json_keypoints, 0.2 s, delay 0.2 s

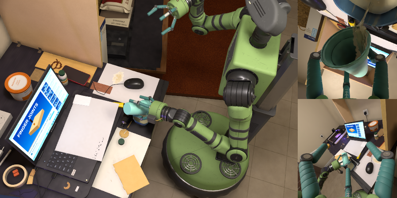R 457 -21 387, 55 81 -22, 82 -57 -1, 102. L 457 231 122, 93 -18 -31, -13 65 -75, 87. Camera 275 933 1379, 9 -51 -86, -95 -29 7
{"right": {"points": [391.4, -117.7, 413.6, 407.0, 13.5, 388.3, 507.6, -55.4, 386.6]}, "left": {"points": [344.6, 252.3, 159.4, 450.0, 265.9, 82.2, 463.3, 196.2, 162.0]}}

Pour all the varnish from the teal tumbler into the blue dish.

{"right": {"points": [391.5, -117.6, 413.5, 407.0, 13.6, 388.1, 507.7, -55.3, 386.4]}, "left": {"points": [340.8, 245.0, 162.6, 448.9, 262.4, 91.3, 456.7, 184.6, 159.1]}}
